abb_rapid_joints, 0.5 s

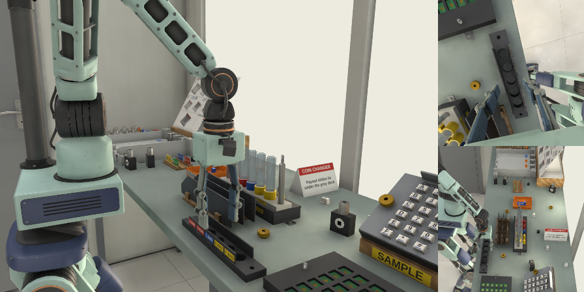R joints 100 26 63 131 -35 42 -108, 275 -250 77, 0 0 -100, -100 -8 0, 61. Torso joints 354. Base. Camera -27 -887 383, 42 88 -21, 90 -43 0
MoveAbsJ [100.3,25.5,62.5,130.8,-34.7,42.2,-107.7], vmax, fine, tool0;
g_MoveTo 61.5;
Set_torso [353.7];
Set_base [0.0,0.0,0.0];

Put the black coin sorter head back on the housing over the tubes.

MoveAbsJ [92.3,30.4,53.5,132.1,-42.9,36.6,-100.9], vmax, fine, tool0;
Set_base [-0.2,0.0,0.0];
